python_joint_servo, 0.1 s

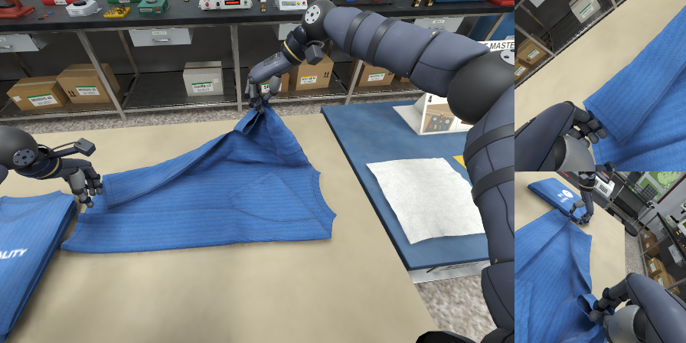R joints 101 27 -99 61 131 -66 -53, 639 -86 211, 0 3 -100, 16 99 3, 0, tips 11 58 116, 23 50 123, 4 63 128, -13 52 122, -28 54 109. L joints 52 68 -52 107 63 -79 41, 508 366 72, -25 -2 -97, -96 -13 25, 33, tips 14 -23 125, 21 -70 126, 4 -71 125, -12 -71 122, -28 -73 109. Torso joints 636. Base. Head -7 49. Camera 128 -9 545, 66 -8 -75, -12 -99 0
right.servo_j([1.764, 0.466, -1.727, 1.072, 2.283, -1.148, -0.926])
right.gripper.move(0.000)
right.move_thumb(0.011, 0.058, 0.116)
right.move_index(0.023, 0.050, 0.123)
right.move_middle(0.004, 0.063, 0.128)
right.move_ring(-0.013, 0.052, 0.122)
right.move_little(-0.028, 0.054, 0.109)
left.servo_j([0.901, 1.185, -0.899, 1.860, 1.091, -1.386, 0.717])
left.gripper.move(0.033)
left.move_thumb(0.014, -0.023, 0.125)
left.move_index(0.021, -0.070, 0.126)
left.move_middle(0.004, -0.071, 0.125)
left.move_ring(-0.012, -0.071, 0.122)
left.move_little(-0.028, -0.073, 0.109)
torso.move(0.636)
base.move(0.000, 0.000, 0.000)
head.move(-0.121, 0.850)

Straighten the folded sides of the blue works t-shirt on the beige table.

right.servo_j([1.764, 0.467, -1.727, 1.073, 2.283, -1.147, -0.925])
right.move_thumb(0.020, 0.076, 0.104)
right.move_index(0.020, 0.036, 0.115)
right.move_middle(0.005, 0.047, 0.120)
left.servo_j([0.881, 1.183, -0.901, 1.892, 1.020, -1.359, 0.811])
left.gripper.move(0.032)
left.move_thumb(0.015, -0.023, 0.125)
left.move_middle(0.004, -0.070, 0.125)
head.move(-0.119, 0.850)
